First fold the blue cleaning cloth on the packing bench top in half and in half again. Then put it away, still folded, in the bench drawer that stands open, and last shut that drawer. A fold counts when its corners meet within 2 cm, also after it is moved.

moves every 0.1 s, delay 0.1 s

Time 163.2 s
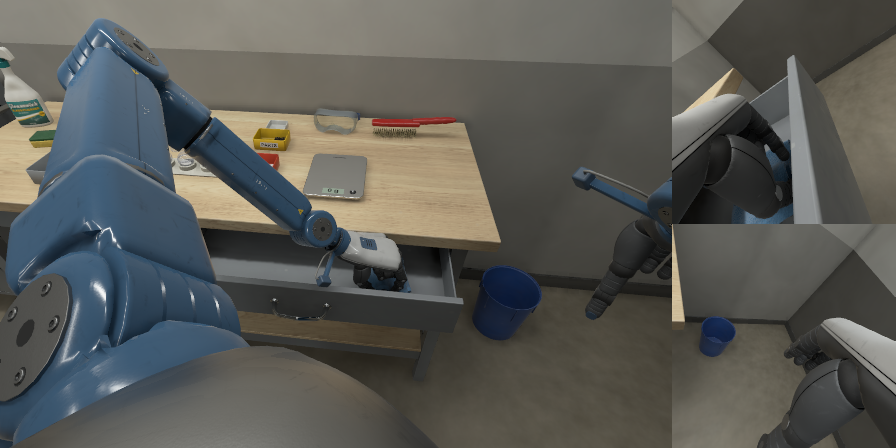C541 R613618348500600500578500562136t521484675i530648677m506649678r482650673l460647646e648578232 L528690396519598505402519491015t522458676i522404678m509439601r486442590l469444581e420549392

Lm499500502e526484508
L500499499501500499500t500502501r500500501l501500501e524487507
L498497499501500494500t500506501i500497500r500500501e495507499
L497495498501500489500t499513501i499490500m500499502r500501502l501500502
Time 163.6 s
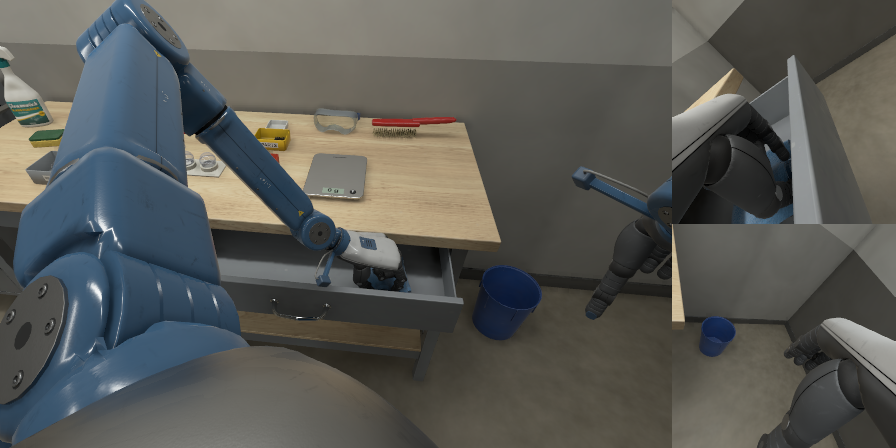C541 R613619348500600500578500562136t521484675i530648677m506649678r482650673l460647646e648578232 L528690397520598506403520491016t522459676i522404678m509439603r486442591l470444583e425544393

L495496498501500490500t499517500i499486500m500499503
Lt500516500r500500502
Lt501514500m500500501r500500501
L501499499t501511500
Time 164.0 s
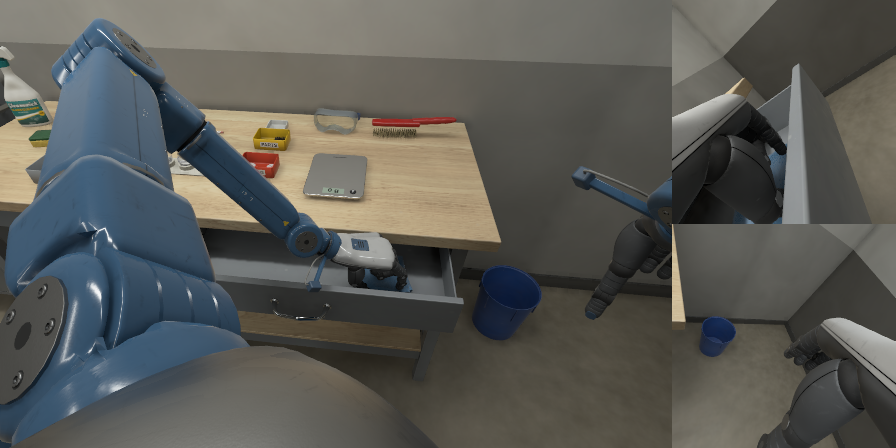C541 R613618348500600500578500562136t521484675i530648677m506649678r482650673l460647646e649578232 L529688396530595507405531491038t521473676i521390678m509438606r486443594l470444584e416552390

Lt501510500
L498498499500500501500e508496503
L497492499500500505500t501507501e516481505
L497484499500500509500e525466506
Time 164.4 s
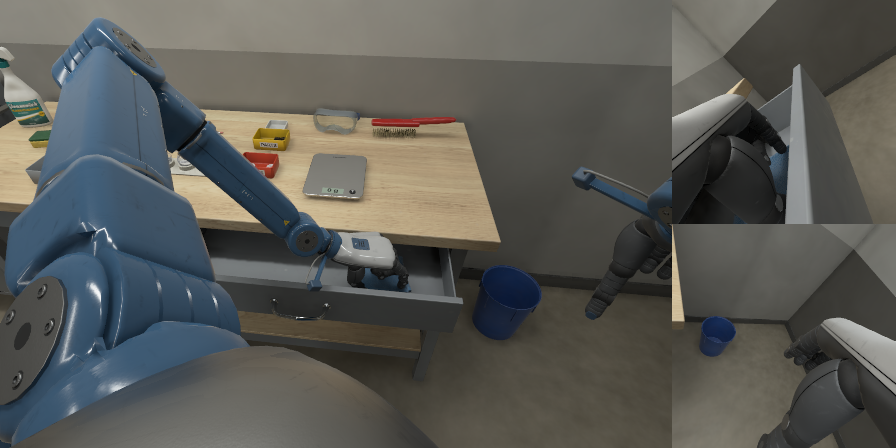C541 R613618348500600500578500562136t521484675i530648677m506649678r482650673l460647646e648578232 L528688397529596506405529491044t521480676i521390678m509438605r486443594l470444584e417548391

L497478499500499512500e532455505
L497476499500499514500t500497500e542447504
L497481499500500511500t499494500e536459502
Le521480501
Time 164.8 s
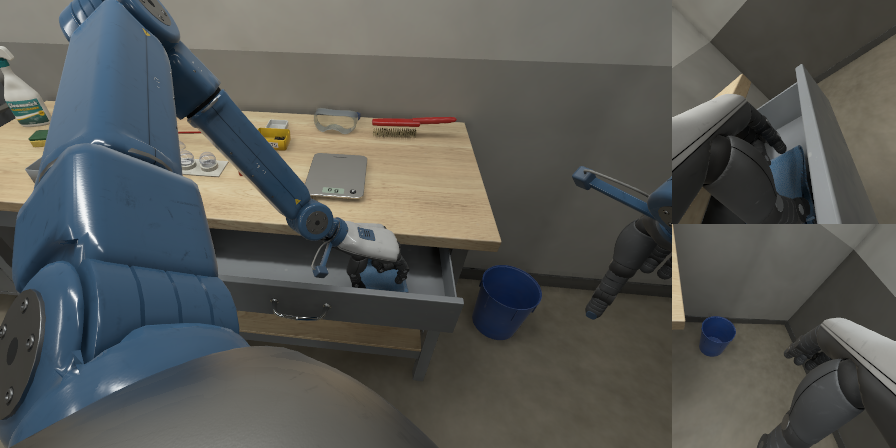C541 R613618348500600500578500562136t521484675i530648677m506649678r482650673l460647646e648578232 L526681397515599506402516490049t522484677i521390678m509438605r486443594l470444584e427533391

hold
Lt500498500
R499498499 L500498499
Le494508501
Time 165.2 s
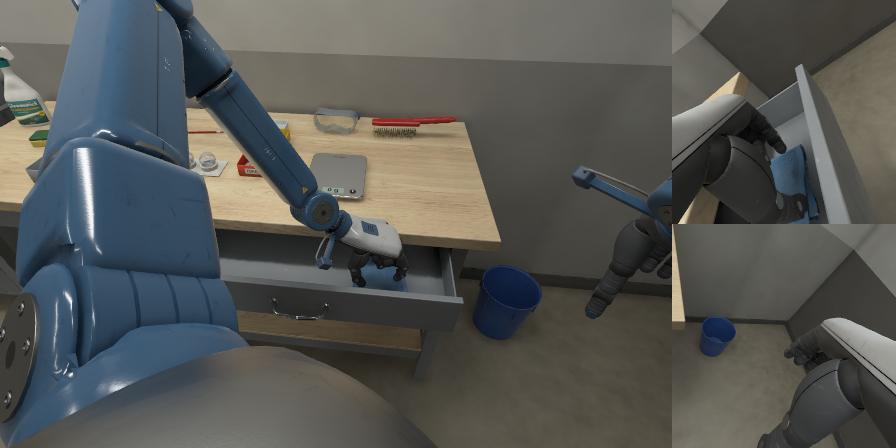C541 R613618348500600500578500562136t521484675i530648677m506649678r482650673l460647646e648578232 L525679397510599506401511490043t521479677i521390678m509438605r486443594l470444584e432527391

Le483514499
L499498498e478518498
Le478518497
Le483516498
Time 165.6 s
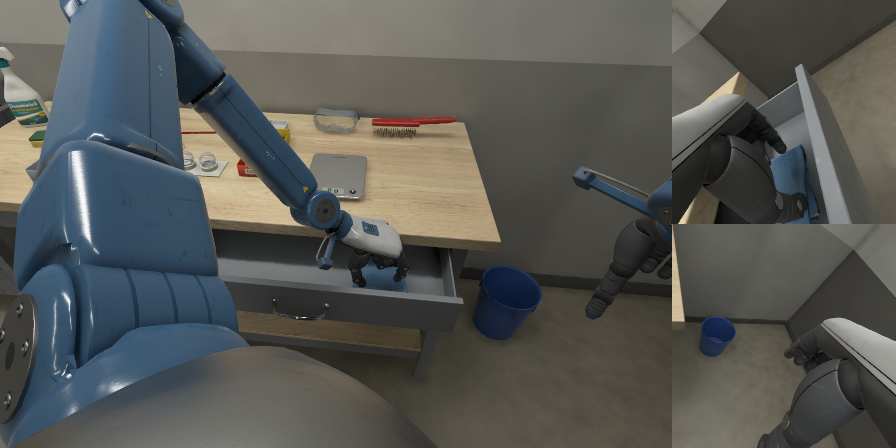C541 R613618348500600500578500562136t521484675i530648677m506649678r482650673l460647646e648578232 L525679397510599506401511490043t521478677i521390678m509438605r486443594l470444584e426531391

Le485515498
Le487515498
Le489514498
Le492511499
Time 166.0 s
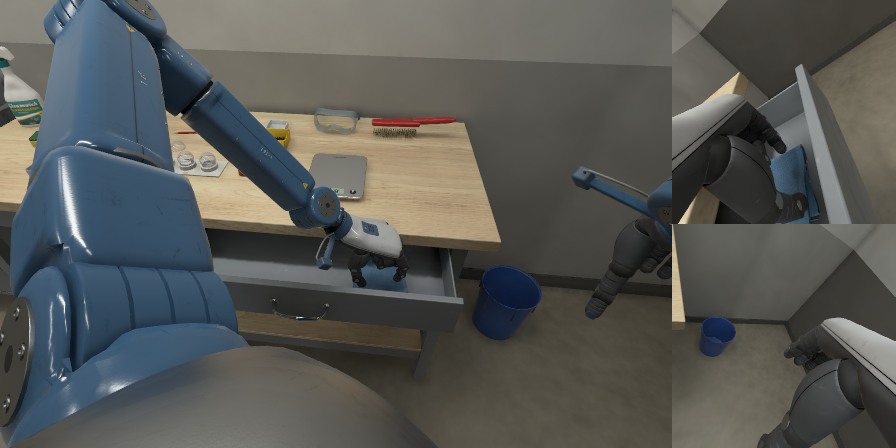C541 R613618348500600500578500562136t521484675i530648677m506649678r482650673l460647646e648578232 L525679397510599506401511491043t521478677i521390678m509438605r486443594l470444584e420536390

Le492510499
Le493510499
Le494510499
Le494509499
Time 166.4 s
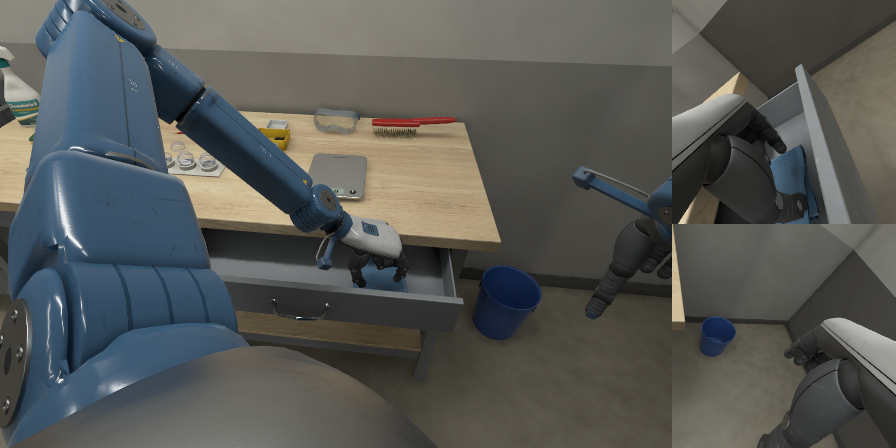C541 R613618348500600500578500562136t521484675i530648677m506649678r482650673l460647646e648578232 L526679397510599506401511491042t521478677i521390678m509438605r486443594l470444584e415540388

Le494509499
Le495509499
Le495509499
Le495509499
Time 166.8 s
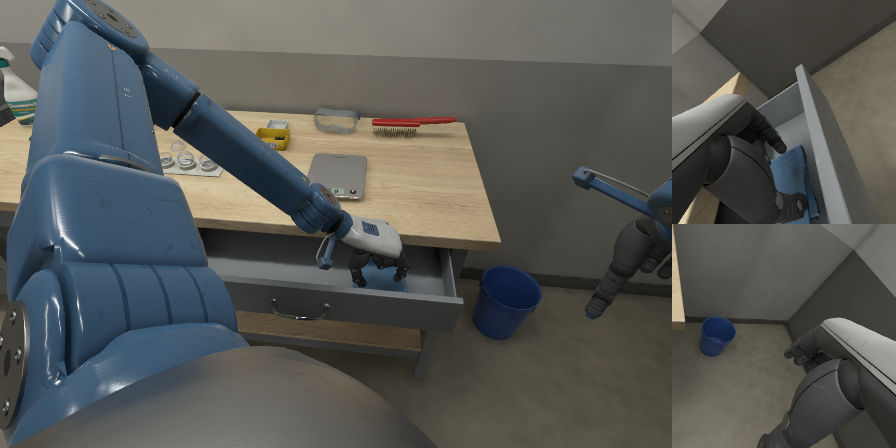C541 R613618348500600500578500562136t521484675i530648677m506649678r482650673l460647646e648578232 L526679397510599506401511491042t521478677i521390678m509438605r486443594l470444584e413542388

Le495508499
Le496508499
Le496508499
Le496508499
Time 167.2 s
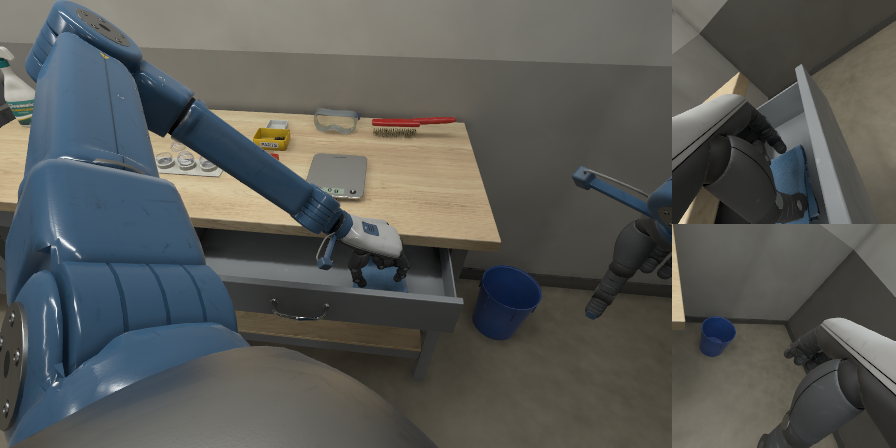C541 R613618348500600500578500562136t521484675i530648677m506649678r482650673l460647646e648578232 L526679397510599506401511491042t521478677i521390678m509438605r486443594l470444584e409546386

Le494510498
Le495511498
Le493513497
Le493512497
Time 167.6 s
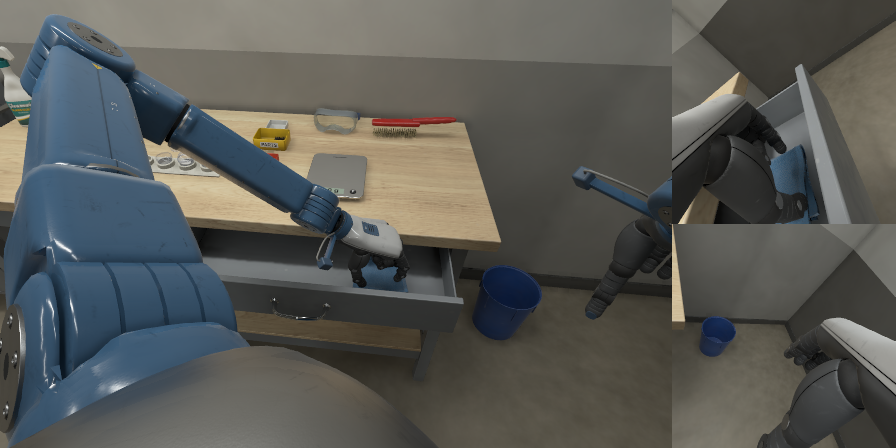C541 R613618348500600500578500562136t521484675i530648677m506649678r482650673l460647646e648578232 L526679397510599506401511491042t521478677i521390678m509438605r486443594l470444584e405551385

Le491513496
Le490515495
Le488519492
hold
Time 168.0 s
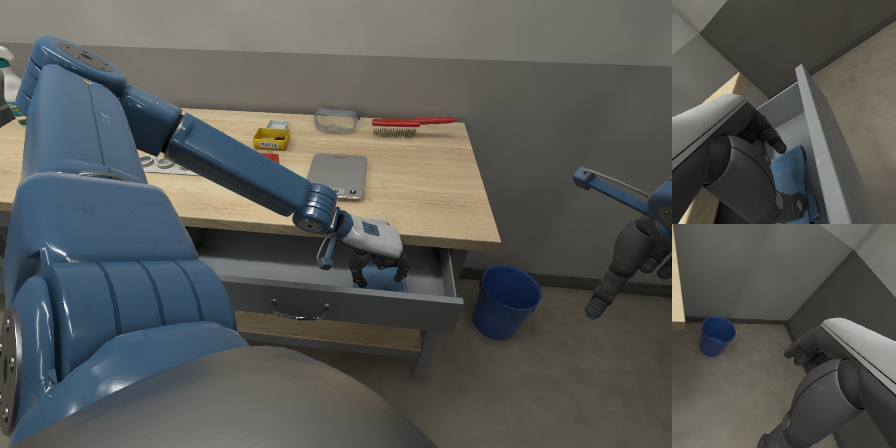C541 R613618348500600500578500562136t521484675i530648677m506649678r482650673l460647646e648578232 L526680397510599506401511491042t521478677i521390678m509438605r486443594l470444584e400558382

Le496507498
hold
hold
L497497498
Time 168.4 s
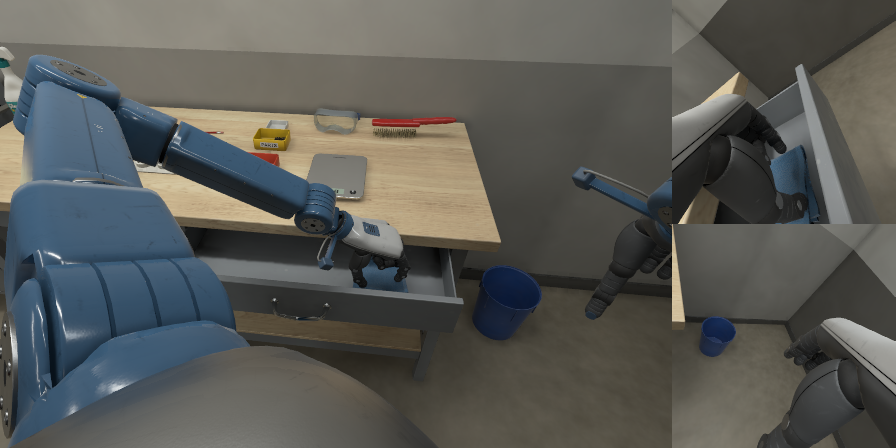C541 R613619348500600500578500562136t521484675i530648677m506649678r482650673l460647646e648578232 L526680397510599506401511491042t521478677i521390678m509438605r486443594l470444584e399561381

Lt500499500i500502500
L495499498501498501500t500495500i500505500
L492502499501495502500t500492500i500508500
L491504499501493502500t500490500i500510500
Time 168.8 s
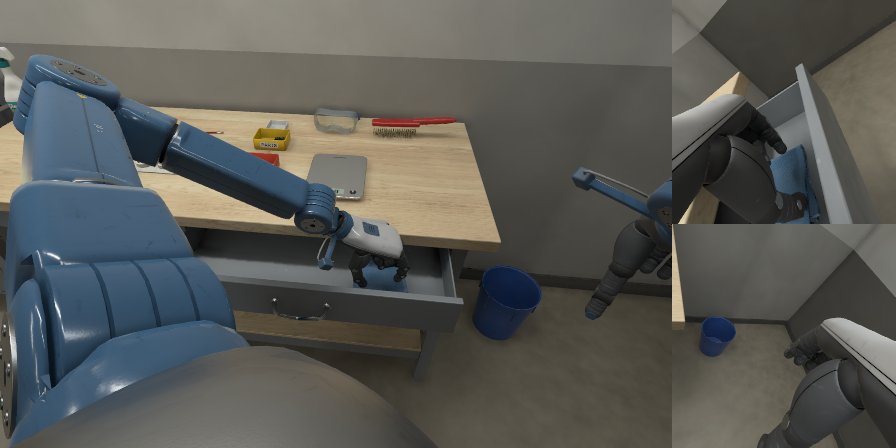C541 R613619348500600500578500562136t521484675i530648677m506649678r482650673l460647646e648578232 L526680397510599507401511490040t521476677i521391678m509438605r486443594l470444584e399561381

L491505499501492502500t500489500i500507500
L493503498501494502500t500496500i500507500
Lt500496500i500506500
Lt500496499i500507499
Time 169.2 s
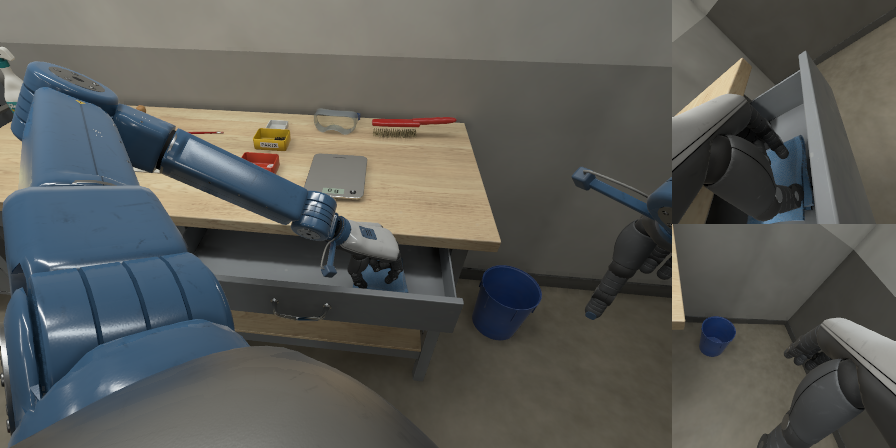C541 R613619348500600500578500562136t521484675i530648677m506649678r482650673l460647646e648578232 L523683398507599508402508480024t521465677i521401679m509438605r486443594l470444584e398563381

Lt501500500i500503500
Lt500498500i500503500
Lt500497500
Lt500498500i500504499
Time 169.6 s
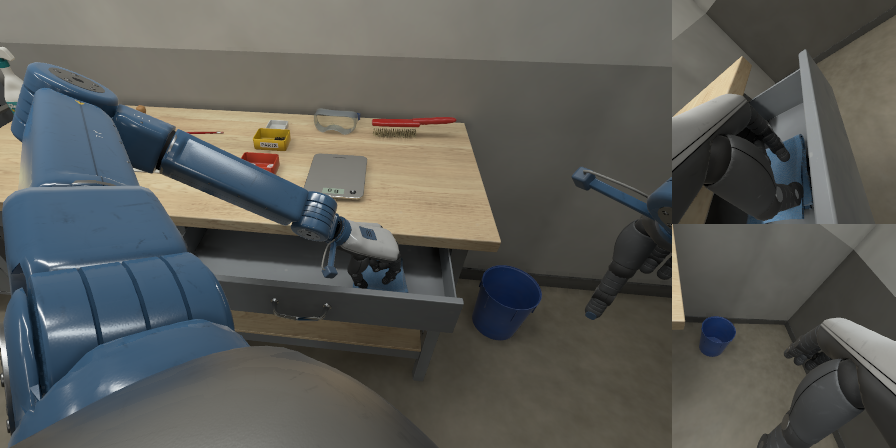C541 R613619348500600500578500562136t521484675i530648677m506649678r482650673l460647646e648578232 L523683398506599508402508480019t521463677i522406679m509438605r486443594l470444584e398563381

Lt501491498i501510497m500500498r500500498l500500499
Lt500494499i500508498
Lt500499500i499500500m500500499r500500499
L498502498t499506501i499492502m500500502r500500501l500500501
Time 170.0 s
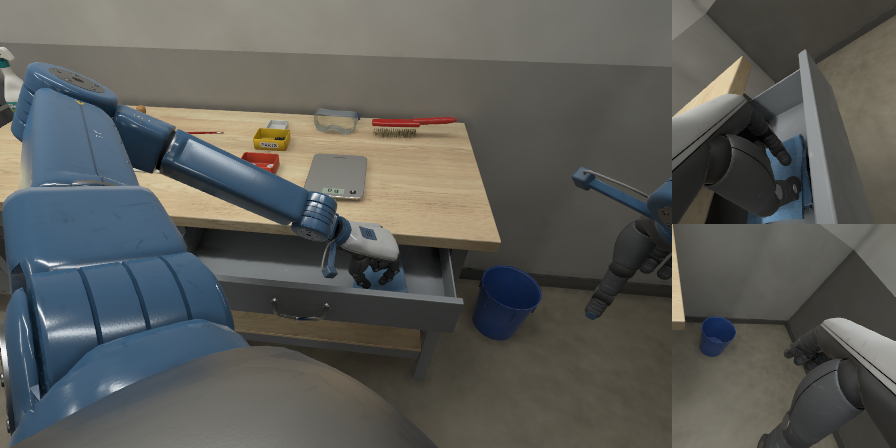C541 R613619348500600500578500562136t521484675i530648677m506649678r482650673l460647646e648578232 L523683398506599508402508480008t522456676i522414677m509438603r486443592l470444583e398563381

L498507498i499491501
L497512498i500494501m499500501
L497512499t500502500i500497500m499500500
L498513499
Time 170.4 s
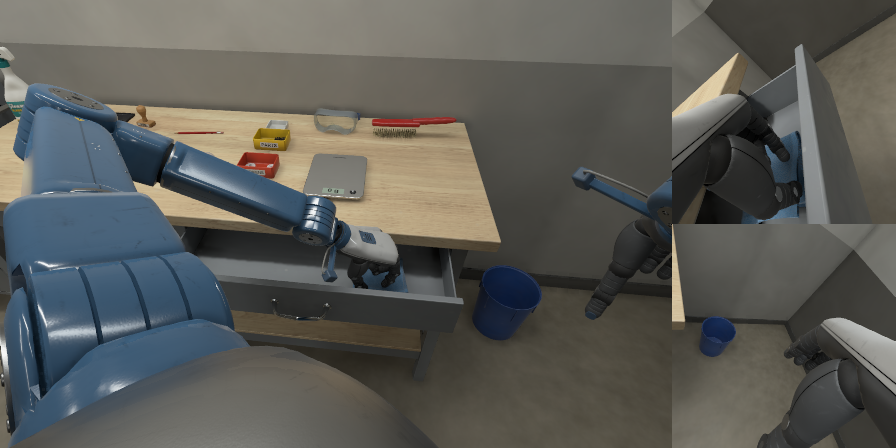C541 R613619348500600500578500562136t521484675i530648677m506649678r482650673l460647646e648578232 L523687398506599508402507480018t521461676i522406678m508438605r486443593l469444584e395572378

L499512498
L499508498i499499500m501500500
Lt500501500i499498500
L499501498500501500500t501504501i499495501
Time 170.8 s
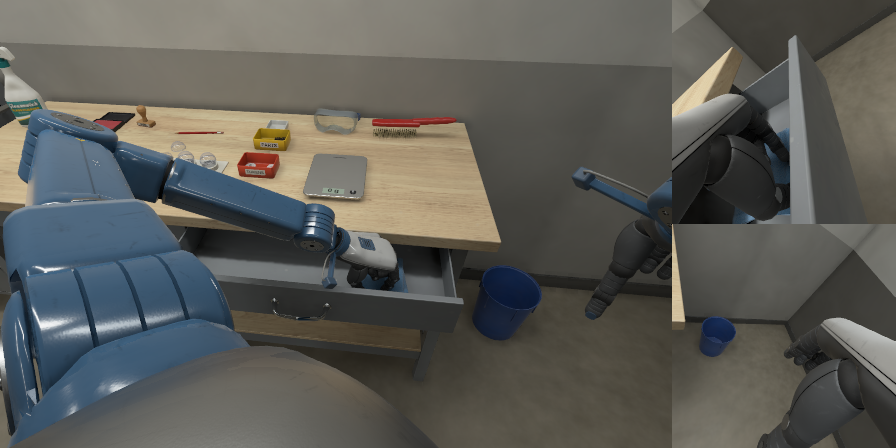C541 R613619348500600500578500562136t521484675i530648677m506649678r482650673l460647646e648578232 L523691398506599508402508480018t520462676i522406678m509438606r486443593l469444584e394578376

L501501498500504500500t501503501i499496501
L502501498500505501500t501507501i499492501
L503501498500505501500t502504501i499495500
L503501497500505500500t501507500i499492500
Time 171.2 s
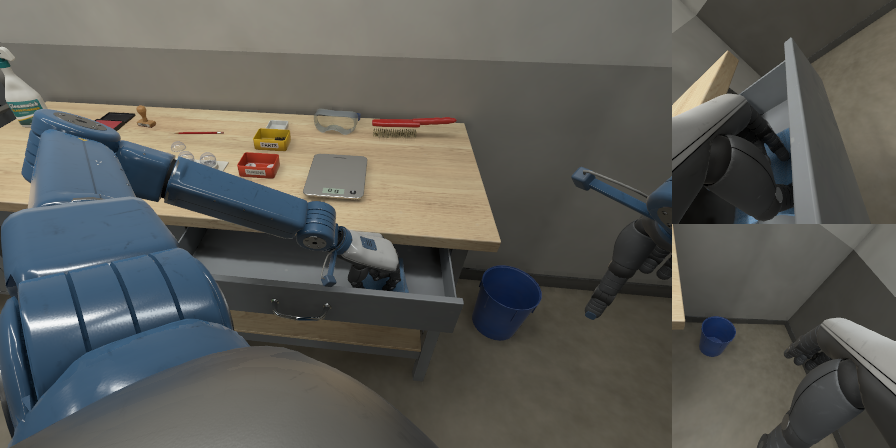C541 R613619348500600500578500562136t521484675i530648677m506649678r482650673l460647646e648578232 L524691398505600508401506486022t521464677i521403678m509438606r486443593l469444584e395578377

L503501497500505500500t502505500i500494500
L503501497500504500500t502507500i500491500
L503501497499503501500
L503500498499503500500t502509501i500489501
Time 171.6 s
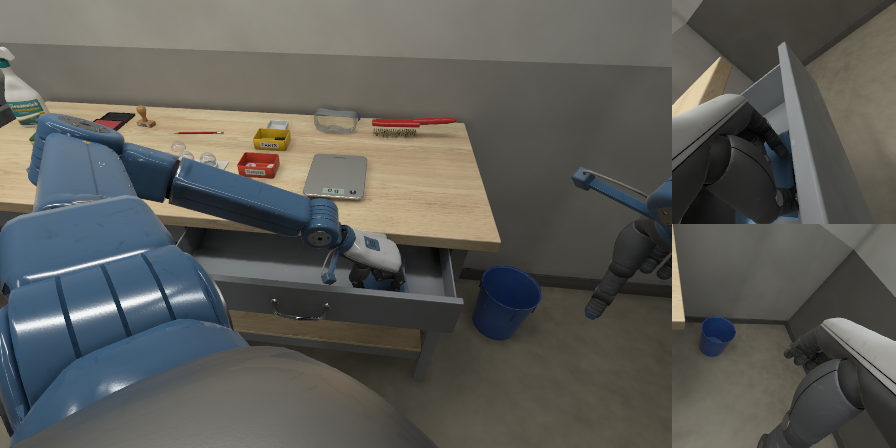C541 R613619348500600500578500562136t521484675i530648677m506649678r482650673l460647646e648578232 L525691397505600508401506492030t521469676i521398677m509438606r486443593l469444584e396579377

L503501498500503500500
L501497498500502500500t502511500i500489500
L500491497500501500500t501508500i500493500
L499484498t500510500i500492500
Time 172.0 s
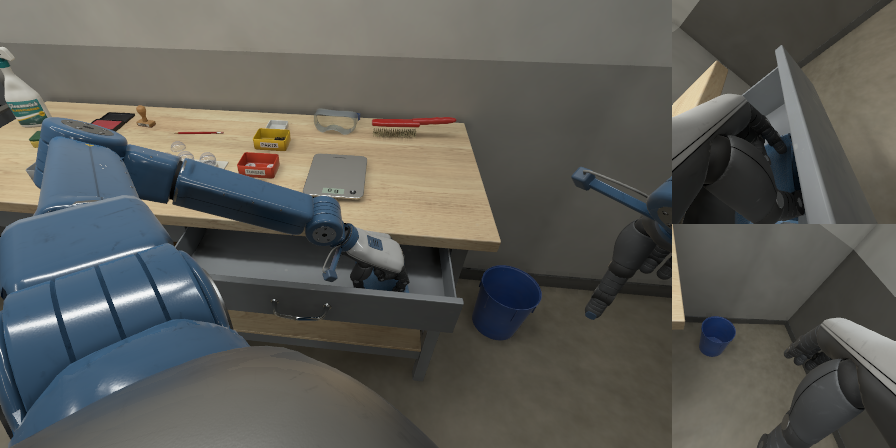C541 R613619348500600500578500562136t521484675i530648677m506649678r482650673l460647646e648578232 L526689397504600507400505495046t523480677i521386678m509438606r486443593l469444584e397580378

L500478499t499505500i500492500
L498476499t499501500i500498500
L497476498t499498500i500503500
L496483498t499497500i500505500
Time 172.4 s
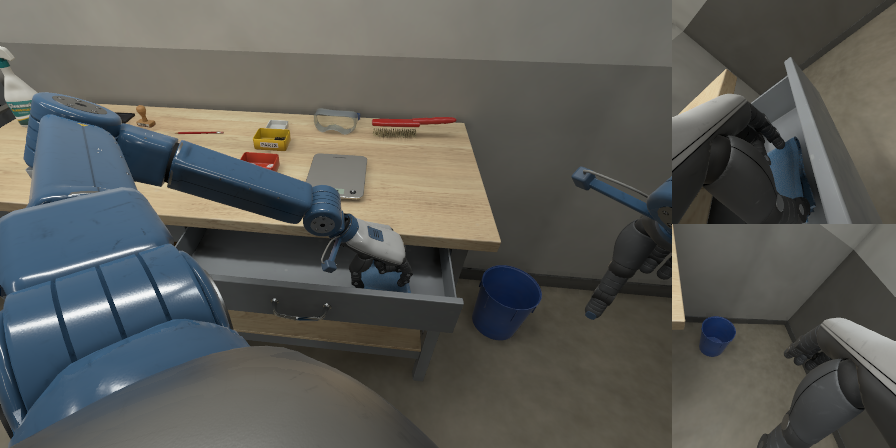C541 R613619348500600500578500562136t521484675i530648677m506649678r482650673l460647646e648578232 L526682397505600508400505495052t522484677i521381678m509438606r486443593l469444584e397572379

hold
hold
L499499499i500501500
hold
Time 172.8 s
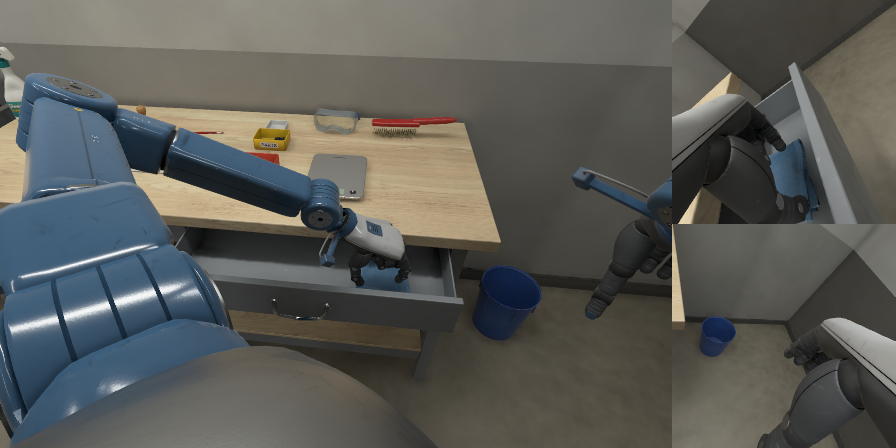C541 R613619348500600500578500562136t521484675i530648677m506649678r482650673l460647646e648578232 L526679397505600507400505495048t521481677i521385678m509438606r486443593l469444584e397566380

L499500499500497499500t500497500i500504500
L499504498499494498500t500493500i500507500
L499508498499491497500t500490500i500510500
L499509499500490497500t500495500i500501500
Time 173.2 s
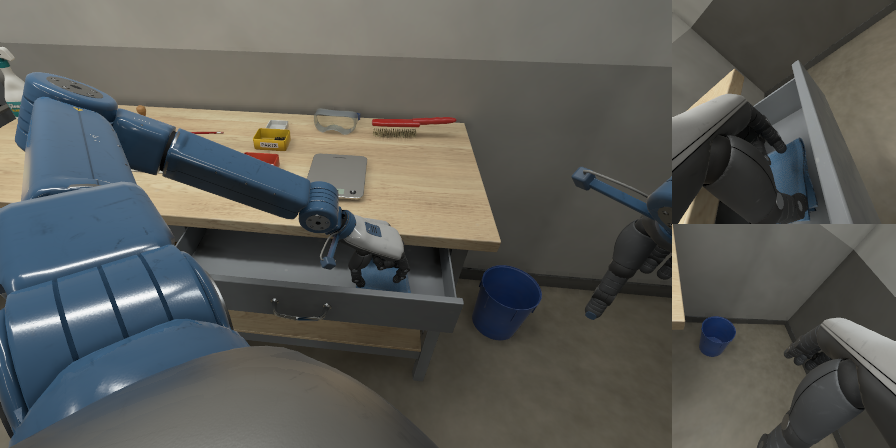C541 R613619348500600500578500562136t521484675i530648677m506649678r482650673l460647646e648578232 L525681397506600506401507490041t521477677i521391678m509438606r486443593l469444584e397566380

L499505499500493498500t501491499i501510499m500500498r500500499l501500499
Lt500501500i500502500m499500500r500500501l501500500
Lt500498500i500505500
Lt500496500i500504500r499500500
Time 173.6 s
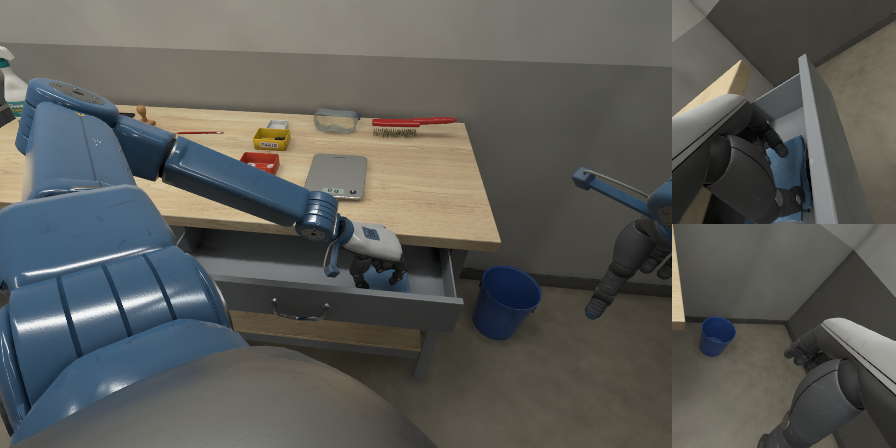C541 R613619348500600500578500562136t521484675i530648677m506649678r482650673l460647646e648578232 L526683397508599506402509482031t522471676i522398678m509438605r486443594l470444584e397567380

L499499498t501485498i501514498m500500496r500499496l500500497
Lt500499500i500501500m500500501r499500500l500500501
Lt499501501i499499501m500500501r500500501l500500501
Lt499499500i499501500l500500501
